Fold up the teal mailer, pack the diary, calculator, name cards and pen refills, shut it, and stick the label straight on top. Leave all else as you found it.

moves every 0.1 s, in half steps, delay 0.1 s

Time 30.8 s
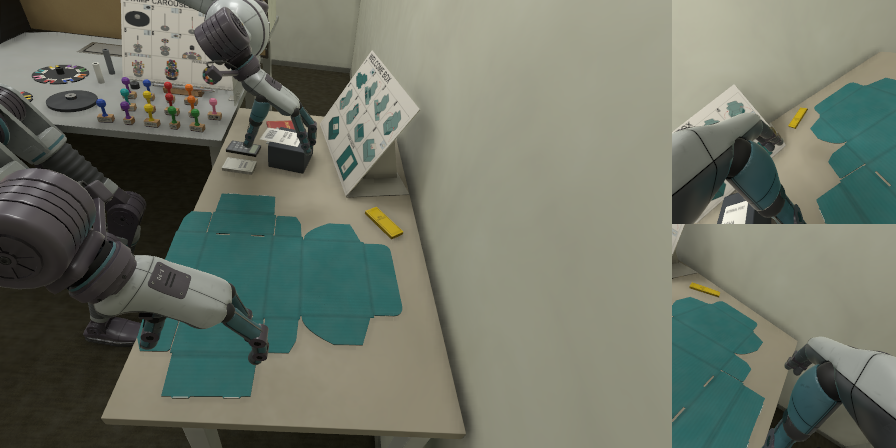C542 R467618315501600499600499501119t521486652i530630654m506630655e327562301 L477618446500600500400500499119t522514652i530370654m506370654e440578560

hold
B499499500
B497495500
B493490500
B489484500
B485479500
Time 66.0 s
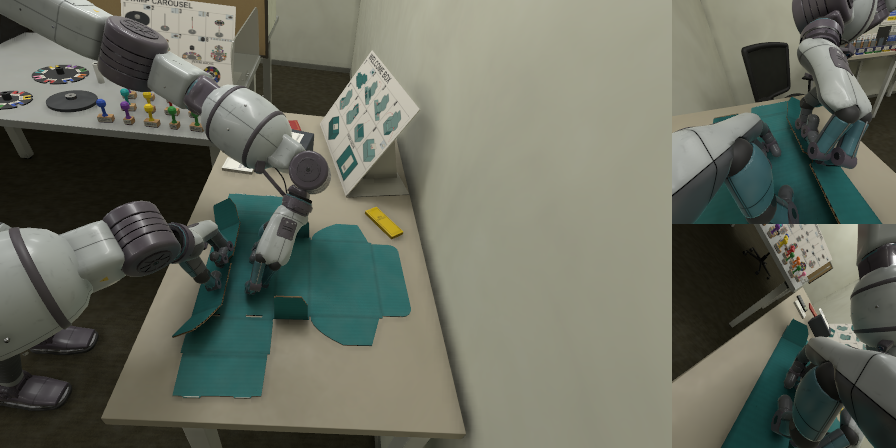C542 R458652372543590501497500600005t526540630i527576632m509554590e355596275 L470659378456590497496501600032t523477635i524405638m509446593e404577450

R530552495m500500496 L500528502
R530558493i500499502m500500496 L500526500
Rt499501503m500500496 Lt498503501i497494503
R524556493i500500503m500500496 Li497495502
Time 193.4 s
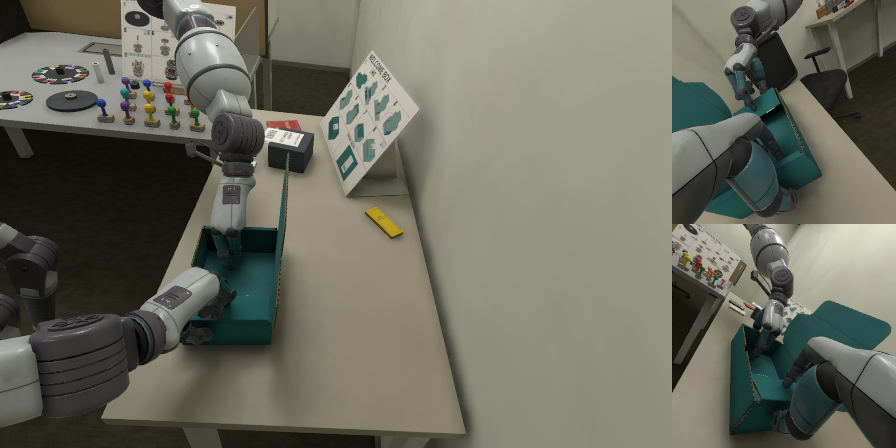C542 R462641339521594527541466585024t520527653i522587654m509554590e341581257 L457655389501600497490503599031t521476653i521406654m509444580e404554504

R506520502478472511500m500500498 Lm500501502
R506520502482468509500t500504500i500496500
R506516500488474506500t500505499i500496499
R504512500494486504500t500505499i500496499m500500499
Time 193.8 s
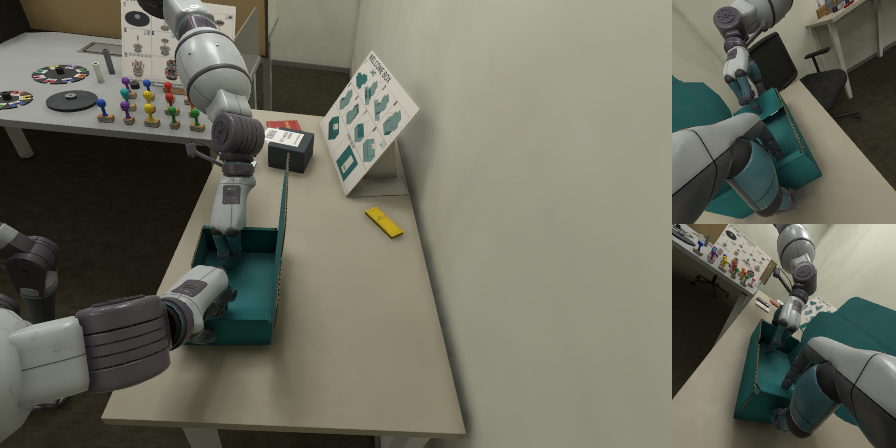C542 R462643339512598517524480595019t521530653i523584654m509554588e351580262 L457655389501600497490503599030t521476653i521406654m509445582e404554504

Rm500500498
Rt500504500i500496500m500500497 Lt501496499m500500501
Rm500500496 Li501504500
R506508500496494500500t501505499i501495499m500500496 Lm500500501
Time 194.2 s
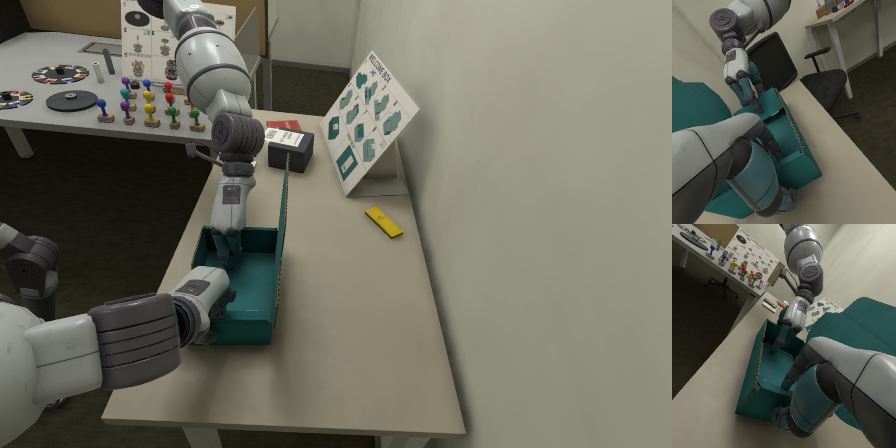C542 R462644339511598516521482596016t520532653i523582654m509554585e353581264 L457655389501600497490503599030t521476653i521406654m509445582e404554504

R506516500488482502500t501504499i501497499m500500496 Lt501495500i501505500
R506520500484476503500t501505499i501495499m500501497e537492521 Lt501493500i501507500m500500499
R506520500486476503500t500506499i501495499m500501498e535492519 Lt501492500i501508500m500499498
R506518498490480502500t500510498i501492498 Lt501492499m500499497
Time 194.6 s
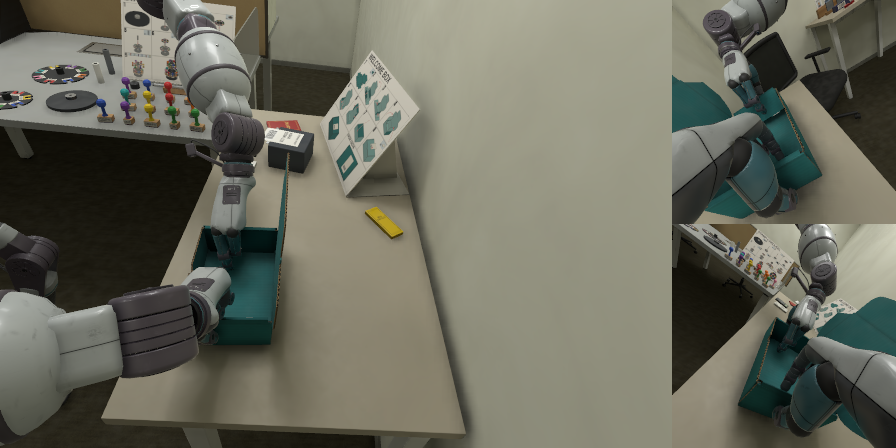C542 R462646339509599509509490599013t521534652i524579653m509555581e357580266 L457655389501600497490503599030t521476653i521406654m509445582e404554504

R504518498492482502500t500510498i501492498 Lt501493499
R504514496494486502500t501510498i501492498m500500501 Lt501494499i501507500
R504516496498490502500i501491498m500500502 Lt501495499i501506500
R504516494500494500500t501511498i502490498 Li501505500m500500501
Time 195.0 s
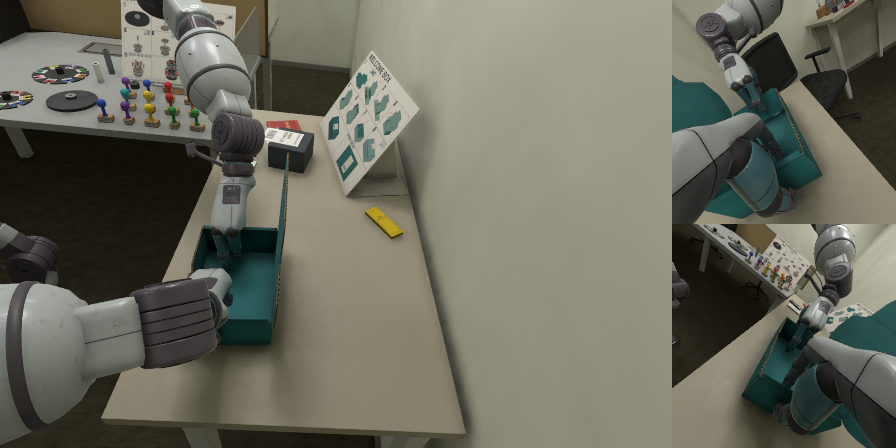C542 R462647338507600506498494600008t521538652i524577653m509555581e362580269 L457655389501600497490503599031t521476653i521406654m509444580e404554504

R504514494504496500500t500511497i502488497
R504512494506498500500t500512497i502487496
R504512494506498500500t500512497i502485496 Lt501494500i501507500
R504512492506498500500t500513496i502484495 Lt501493500
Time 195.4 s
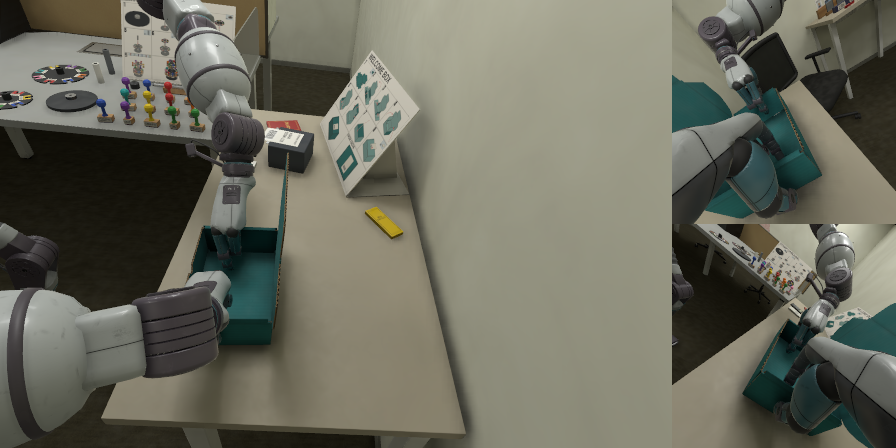C542 R463647338508599509495491600006t521540652i524577653m509555582e362580269 L457655389501600496490504599031t521476653i521406654m509444581e404554504

R504512492506500500500t500513496i503482494 Lm500500499
R504512492506500500500t500514496i503481494m500500499
R504512492506500498500t500514496i503480493 Lt501495499i501507500
R504510490508498500500t501515496i504479493 Li501506500
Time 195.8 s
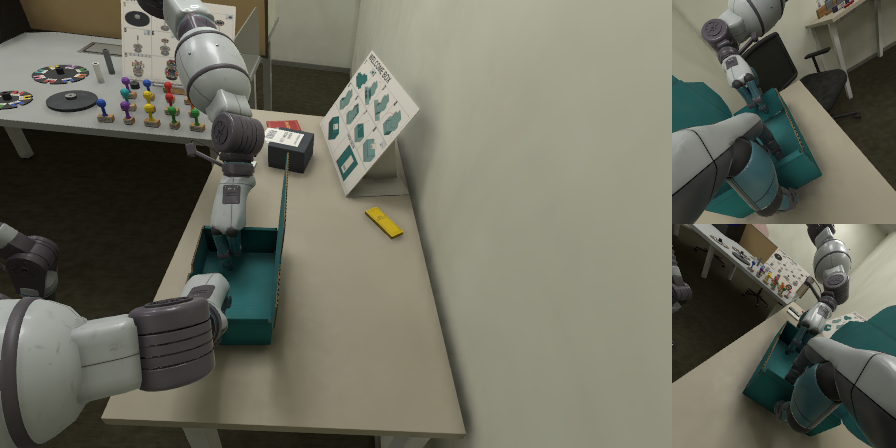C542 R462647337509599513495487599004t521542651i524577654m509556581e361581269 L457655390501600497490503599030t521475653i521405654m509444580e404554504

R504510490508498500500t501515495i504478492m500500499 Lt501496500i501505500m500501501
R504510490t501515495i504476491 Lt501496500m500501502
R504510492502500500500 Lt501495500
Rt501516495i505474490m500500499
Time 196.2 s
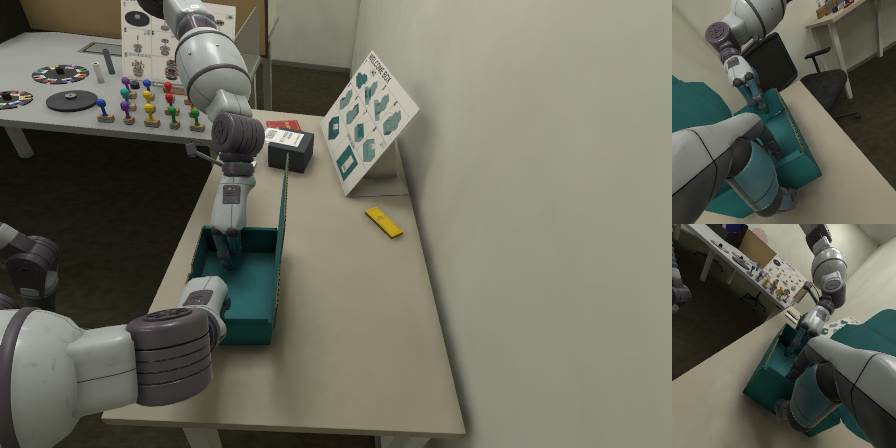C542 R462647337509598517493483598003t521544651i523578654m509556580e360582269 L457655389501600497490503599030t521476653i521405654m509445582e404554504

hold
hold
hold
hold
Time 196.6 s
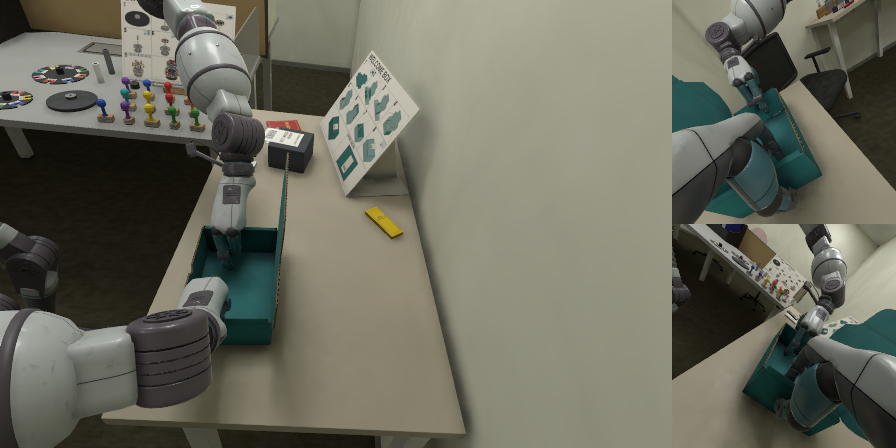C542 R463647337510598518494483598002t522544651i526578654m509556579e360582269 L457655389501600497490503599030t521476653i522405654m509445582e404554504

R502504494
R502498496
R502492496
R502490496
R504496496494500500500
R504506498490500498500t500518494i502474490m500500499
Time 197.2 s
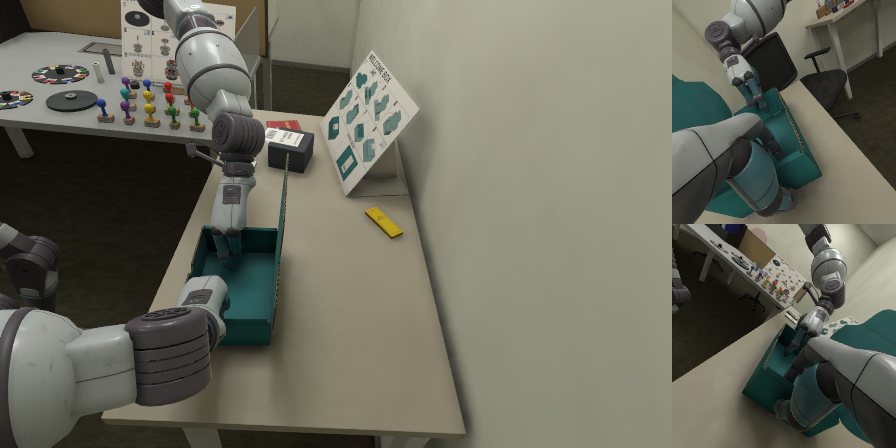C542 R462647337509598517494483598003t522543652i526576654m509556579e360582269 L457655389500600497490503599030t521476653i522406654m509445582e404554504

R504512498486500499500
R504518498486500501500
R506518496490500500500
hold
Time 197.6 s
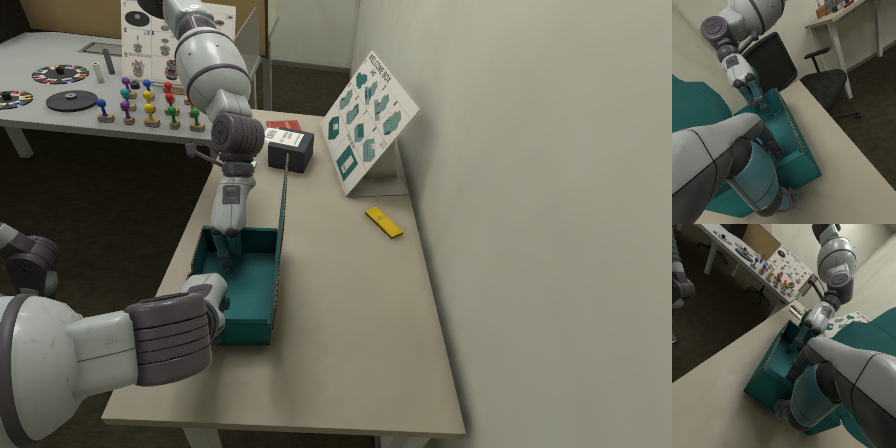C542 R462647337510599509494491599000t521544651i525573653m509556578e360581269 L457655389501600497490503599030t521476653i521405654m509445582e404554503

R506516496
hold
hold
R506524500
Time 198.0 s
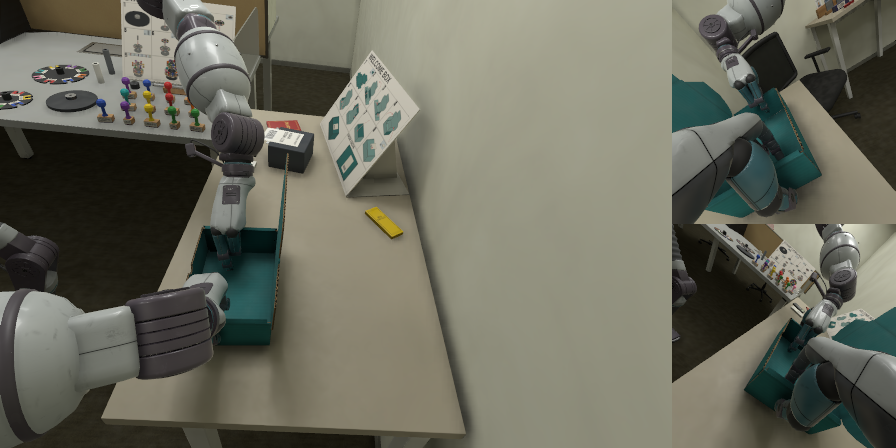C542 R462648337510599508494493600000t521544651i525573653m509556578e361581269 L457655389501600497490503599030t521476653i521405654m509445582e404554503

R506530502
R504534502498500500500e504502504
R504536504496500502500t503520493i503482493
R504538504494500502500
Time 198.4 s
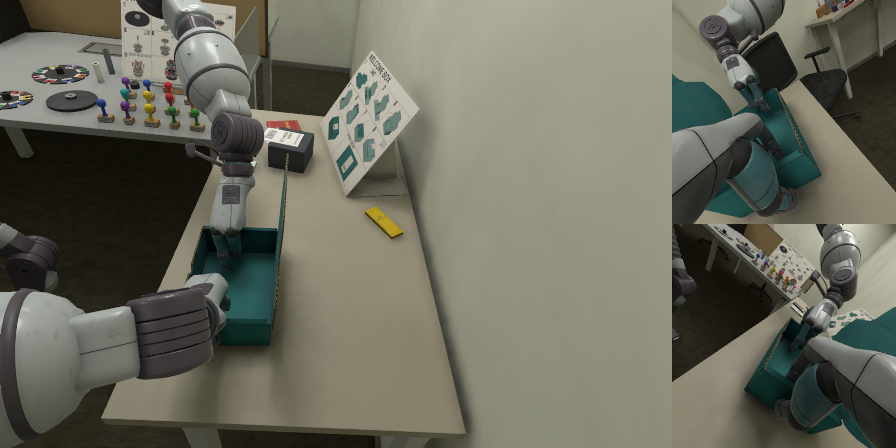C542 R462648337511599507494494600000t521544651i525569652m509556577e361581269 L457655389501600497490503599030t521475653i521405654m509445582e404554503

R504540504
R504544506498498502500
R502550506 Lt501496499m500500501
R502554506
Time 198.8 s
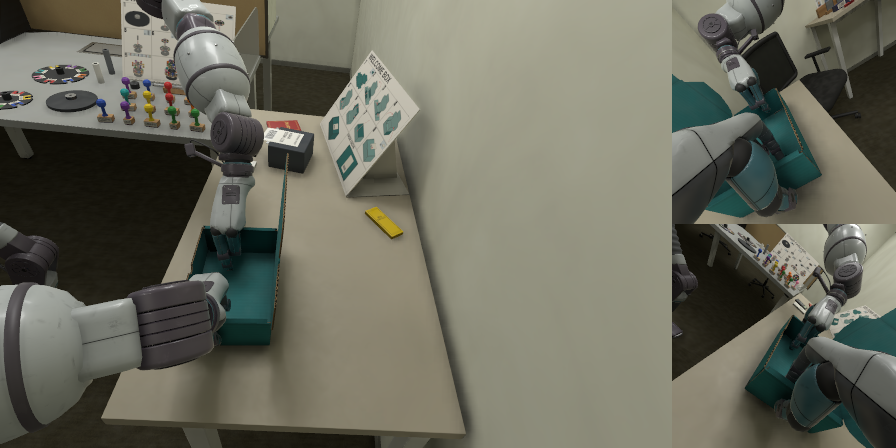C542 R462649337512599504494497600000t521543652i526566651m509557576e362580269 L457655389501600497490503599030t520475653i521405654m509445582e404554503

R502558506
R502558504 Lt502495500i501506500
L500538504t502494500i501508500m500500499
Lm500500498
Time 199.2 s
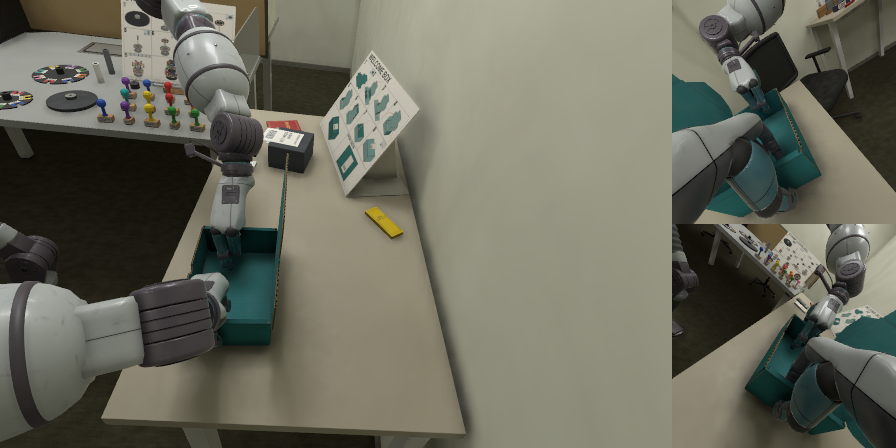C542 R463650338512599503494498600000t521540652i526564651m509556574e362580269 L457655390501600496490504599030t520475653i521405654m509445583e404554503

Lm500499497
hold
Lt502496500i501507500m500500499
R502550502 L500536504i501506500m500501500
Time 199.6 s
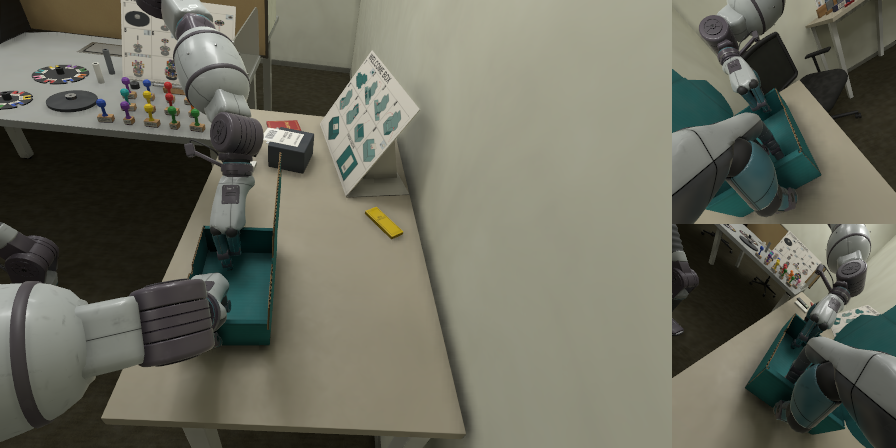C542 R463650338512599503494498600000t521540652i526564651m509556574e362580269 L457655390501600497490503599030t520475653i521405654m509444581e404554503

R502542498 L500528504t502497500i501505500m500501502
R502534496504500506500 L500518504t501498500
R504526492 L500508502i500504500m500501503
R504520490506500504500 L500498502m500501503
R504518492 L500498500t501499500m500501503
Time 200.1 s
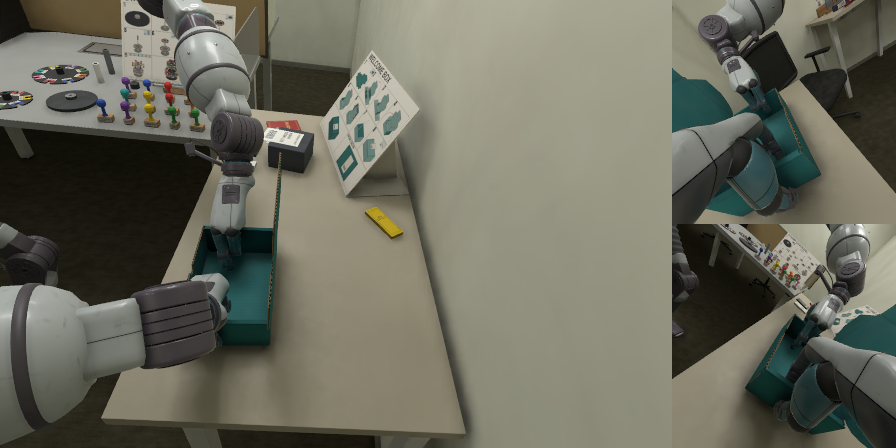C542 R462650337511599504494497600000t521541652i526565651m509557575e361580269 L457655390501600498490502599030t521474653i521404655m509445583e404553504

Lt501501500i500502500m500501503
R502520494 Lt500503500i500499500m500500507
L502504500t500503500m500500509
Lm500501507
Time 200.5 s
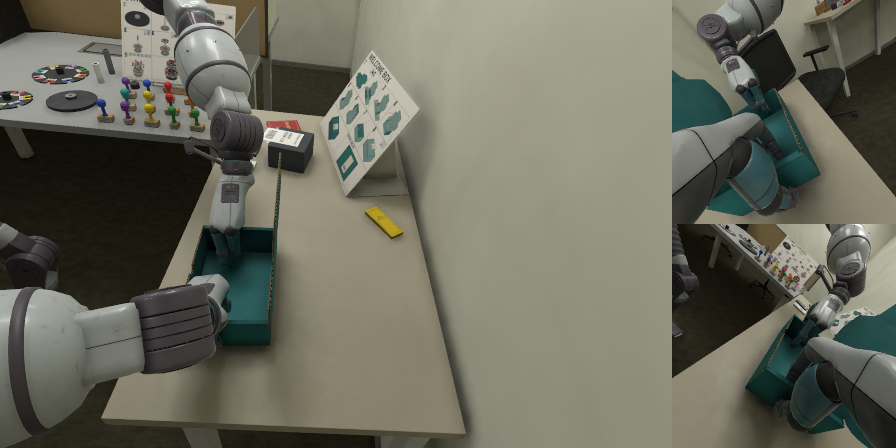C542 R463650337512599505493496600000t521542652i526566651m509557576e361580269 L457654390500600500490500600027t521475653i522408655m509446588e405551503

Lm500500506
Rt502512497i501494498m500499502 Lt500503500i499497500
Rt500501500i500499500m500500501 Lt500507500i499494500
Rt500499500i500501500 Lt500509500i500492500m500499502
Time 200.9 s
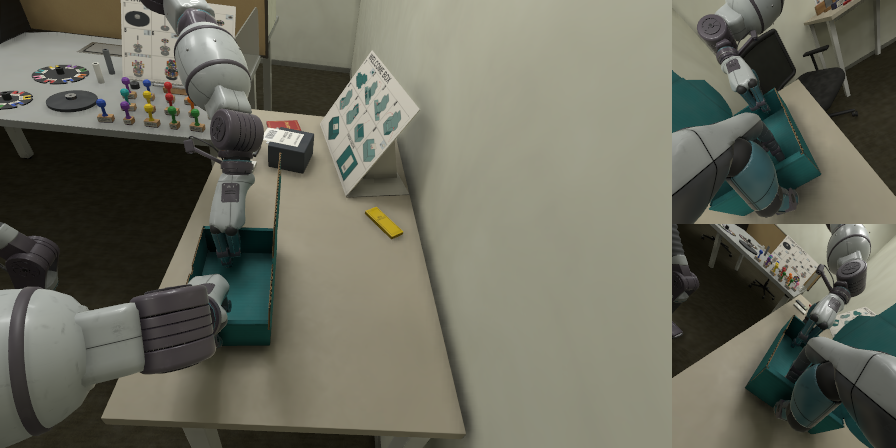C542 R463650337511599505493496600000t521541652i526566652m509557576e361580269 L457653390500600500490500600031t521477653i522406655m509446595e405551503

Lm500499501
R502520494t500500499i500501500
Rt500499500i499502500 Lm499500500
Rt500495500i499507501m500499503
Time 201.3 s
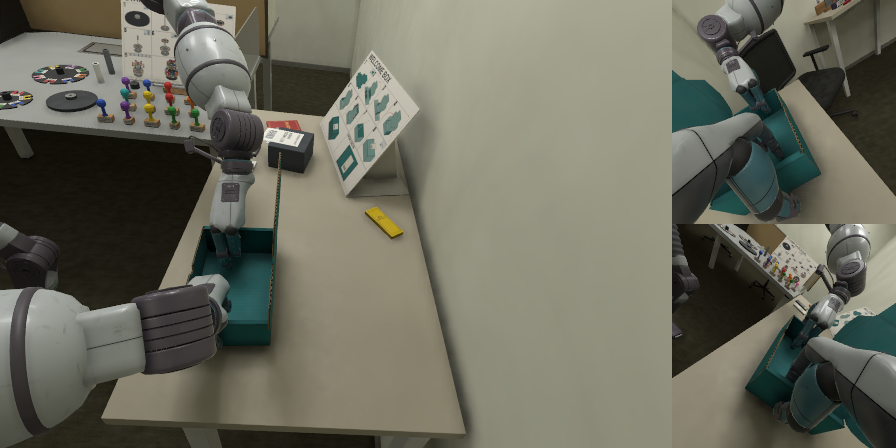C542 R463650337511599505493496600003t521539652i526567652m509557576e361580269 L457653390500600500490500600043t521486653i521399655m509445594e405551503

Rt501490500i498514502m500496507
Rt501488500i498517502m500495513
Rt500490501i497516502m499498514
Ri498510501m499501520 Lm501500500
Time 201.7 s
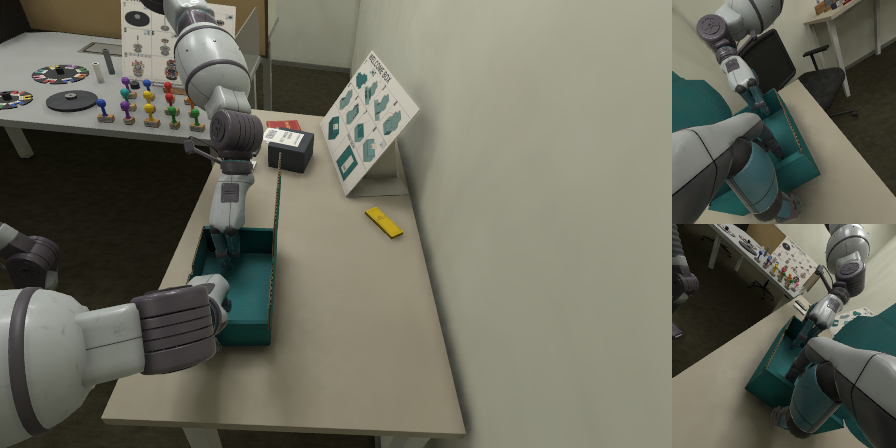C542 R463649337511599505493495600017t521530652i524581654m509554578e361580269 L457653390500600500490500600044t521486653i522399655m508445594e405551503

Rm499503520 Lm501500499
Rm499503519
Ri500501500m499505518
Rm499506518
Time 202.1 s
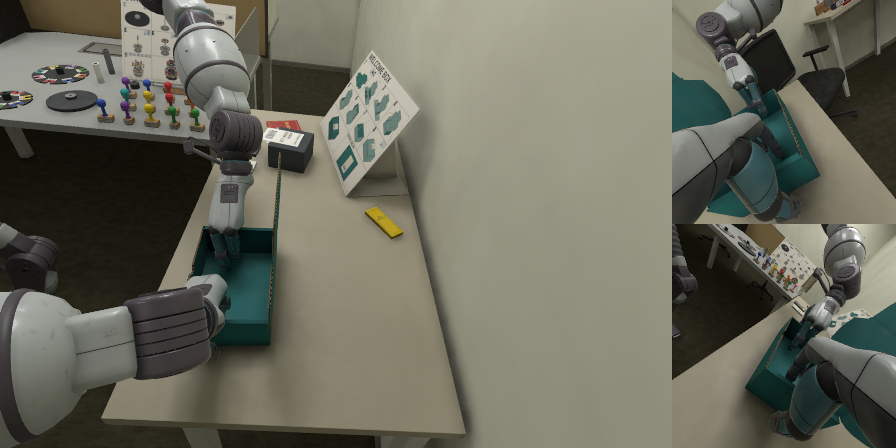C542 R463648336512599507494494600027t521524653i522591655m509552587e360580268 L456654390500600500490500600044t521486653i522398655m509445594e405552503

Rm499507518
Rm499506517
Rm499507517
Rm499508517
Rm500508517
Rm500509518
hold
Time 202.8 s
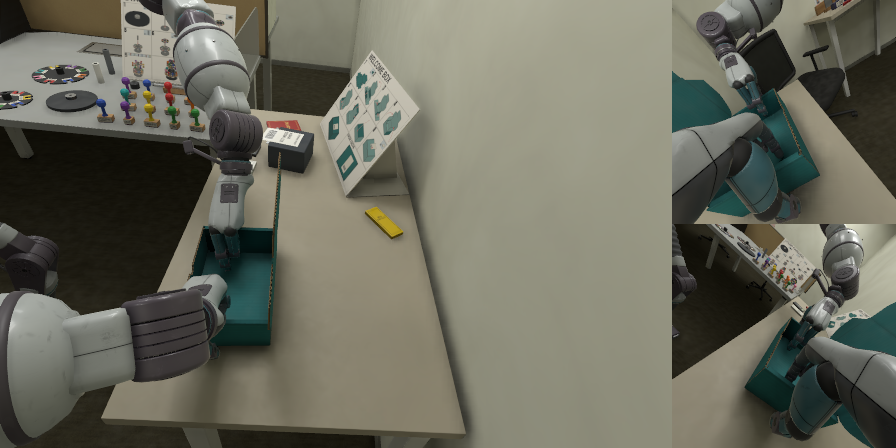C542 R463647335513599507494494600027t521524653i522592655m508552590e360580268 L456654390500600500490500600044t521486653i522398655m509445594e405552503

hold
Rm498509517 L508506500
L510508502
hold
hold
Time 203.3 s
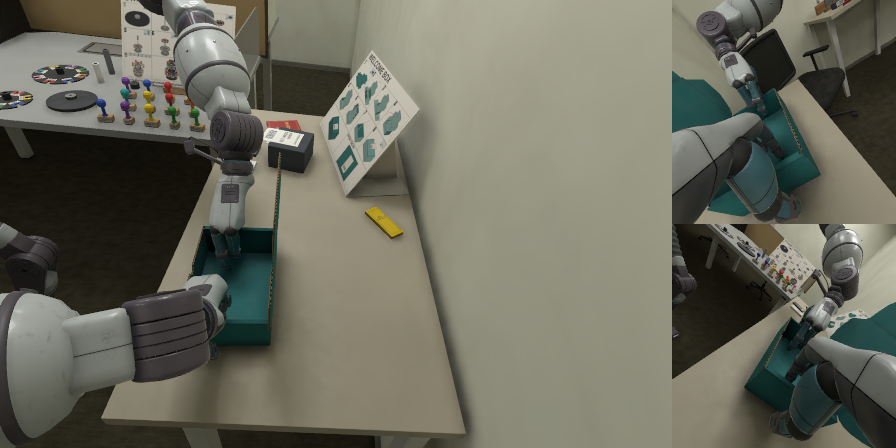C542 R463647335513599507494493600028t521524653i522592655m508553592e360580268 L457654390500600500490500600044t521486653i522398655m509445594e405552503

hold
Rm500507515
R500534504t500499500i499501500 L506496500
R500514504m500506515 L506472504e502470508
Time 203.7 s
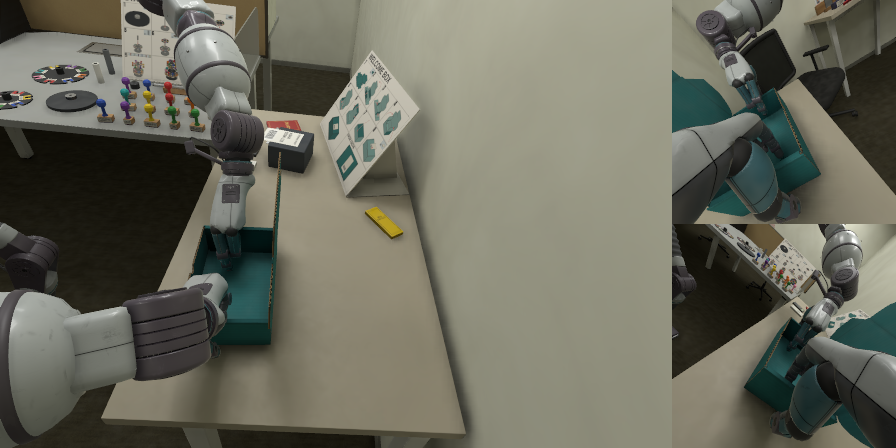C542 R463647336512599507494493600029t521524653i522592655m508554593e360580268 L457654390500600500490500600044t521486653i522398655m509445594e405552503

R500494506t500498500i499502500m499506514 L506446508
R500474506496500504500t501498500i500502500m499506512 L502426510
R502454504496500500500m500501507 L500420512500500500500t500499500e497446524
R506428500494500494500t500496500i500503500m501496491 L501412514500502494500
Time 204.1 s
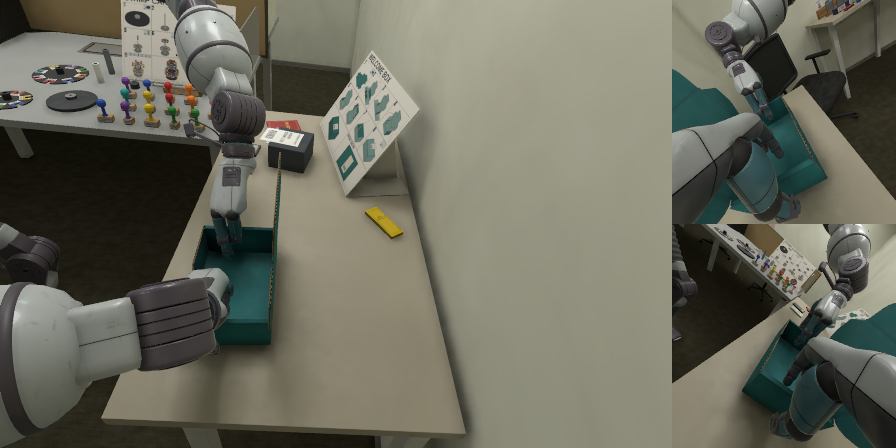C542 R463643337510599506494495600035t521522653i522594655m508560607e361579268 L458643392500600500490500599044t521486653i522398655m509445593e405545506

R506420496494500492500t500498500i500501500m501495486e501460482 L501418516501504486500t500497500i500502500
R506420496494500492500t500495500i500504500m500496488 L503436520503504476500t500497500i500504500m500500499
R506432496496500494500 L505456518503504474500t500499500i500501500
R504464500498500496500m500499498 L502480510501504484500t500498500i500502500
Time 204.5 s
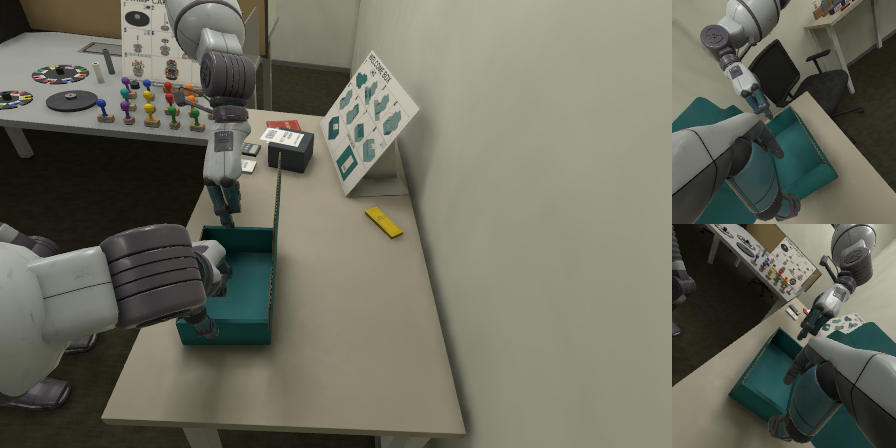C542 R464627336516599502494499600037t521518653i522597655m509555594e361571264 L459627395513599501492500600040t521484653i522401655m509445593e403532512

Rt500499500m500500499 Lt500499500i500499500
hold
hold
L500502500
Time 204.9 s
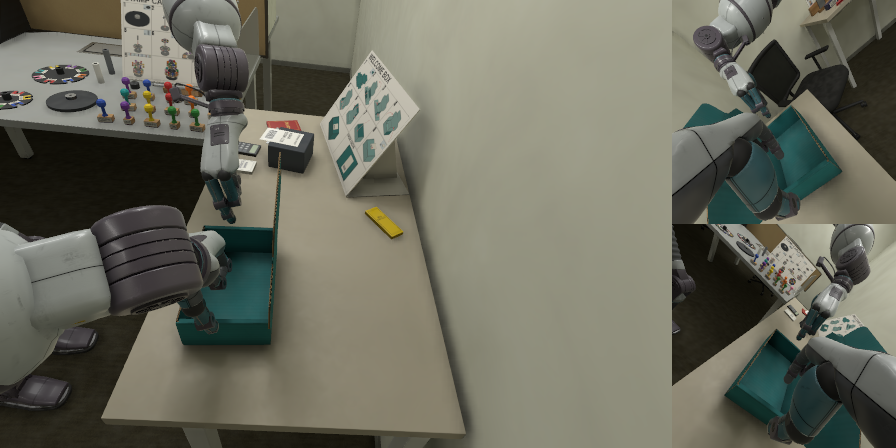C542 R465624336518598501494500600040t521517653i522599655m509554593e361570263 L459625396518598501494500600040t521483653i522401655m509445593e402528514

hold
R496500500 L496500500
R494498502 L494500500
hold
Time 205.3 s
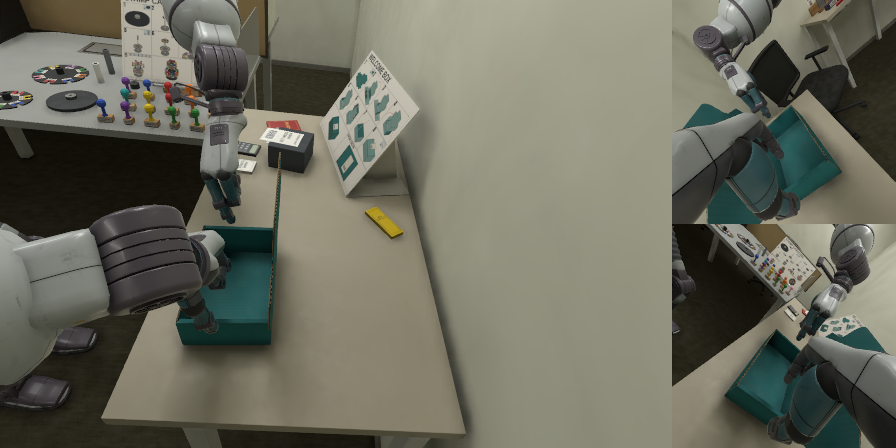C542 R464624336518598501494500600040t521517653i522599655m509554593e360570263 L459625396517598501494500600040t521483653i522400655m509445593e402528514

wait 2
Lt500501500
Lt500506501i501493501m499499509
Lt500516501i504485501m498488536
Lt501522500i506475499m497454556
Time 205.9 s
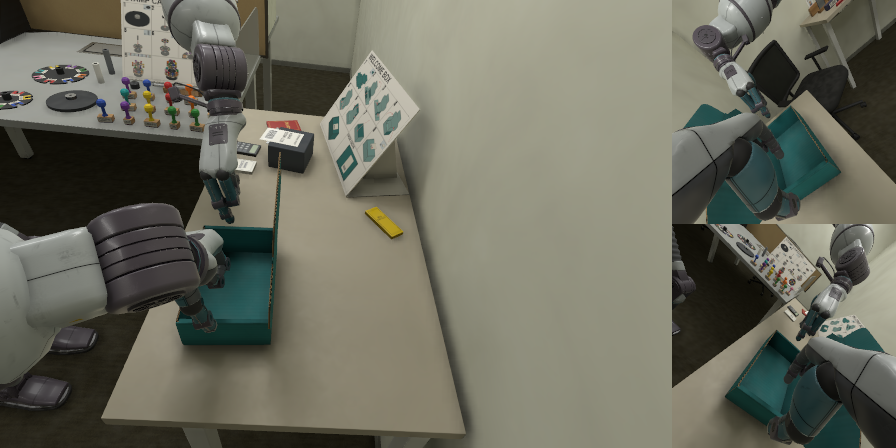C542 R464624336518598501494500600040t521517653i522599655m509554593e360570263 L459625396517598501494500600042t521485654i522399655m509445595e402528514

Lt501522498i507481499m498429548
Lt500516497m499439523
Li502494499m500473503
Lm500489499
